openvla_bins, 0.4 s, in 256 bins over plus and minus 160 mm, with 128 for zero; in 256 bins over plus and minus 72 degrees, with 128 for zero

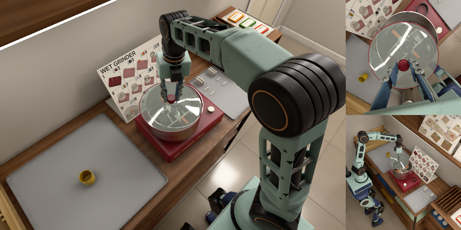R -6 -70 763, -4 55 83, 98 -14 15, 33. Base. Camera 926, 4 -54 -84

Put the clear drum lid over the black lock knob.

138 109 152 128 128 128 40 128 128 128
